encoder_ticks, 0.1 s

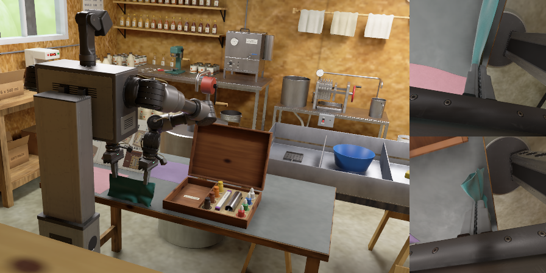R joints 70 22 -119 133 -67 -37 108, 254 -155 115, -6 10 -99, -100 4 6, 2. L joints 72 -3 -118 118 -67 -28 117, 259 14 115, -5 -10 -99, -100 3 5, 2. Torso joints 904. Base. Camera -1246 -895 924, 90 28 -32, 31 -95 6
2841,2298,699,3559,1281,1626,3277,2,2873,2015,707,3395,1285,1726,3375,2,904,0,0,2048

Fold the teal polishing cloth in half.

2823,2330,734,3509,1296,1676,3193,0,2865,2039,717,3347,1313,1769,3300,1,903,0,0,2048
